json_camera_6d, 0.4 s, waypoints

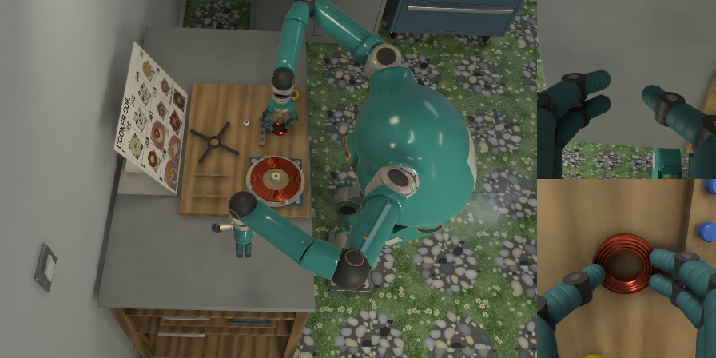R 38 -189 1873, -3 52 85, -100 -2 -2, 37, tips 0 -27 146, 12 27 147, -12 27 146. L -71 184 1525, -4 51 86, -4 -86 51, 26, tips 0 22 145, 12 -21 146, -12 -21 146. Base. Camera 1552, 4 -51 -86
{"right": {"position": [0.038, -0.189, 1.873], "rotation": [-0.008, 0.851, -0.525, -0.999, -0.024, -0.023], "gripper": 0.037, "thumb": [0.000, -0.027, 0.146], "index": [0.012, 0.027, 0.147], "middle": [-0.012, 0.027, 0.146]}, "left": {"position": [-0.071, 0.184, 1.525], "rotation": [-0.999, 0.016, -0.052, -0.040, -0.861, 0.506], "gripper": 0.026, "thumb": [0.000, 0.022, 0.145], "index": [0.012, -0.021, 0.146], "middle": [-0.012, -0.021, 0.146]}, "base": [0.000, 0.000, 0.000]}

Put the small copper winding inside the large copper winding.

{"right": {"position": [0.039, -0.193, 1.849], "rotation": [-0.008, 0.851, -0.525, -0.999, -0.024, -0.023], "gripper": 0.022, "thumb": [0.000, -0.013, 0.141], "index": [0.012, 0.016, 0.144], "middle": [-0.012, 0.017, 0.144]}, "left": {"position": [-0.071, 0.184, 1.525], "rotation": [-0.999, 0.016, -0.051, -0.040, -0.861, 0.506], "gripper": 0.025, "thumb": [0.000, 0.022, 0.145], "index": [0.012, -0.021, 0.146], "middle": [-0.012, -0.021, 0.146]}, "base": [0.000, 0.000, 0.000]}
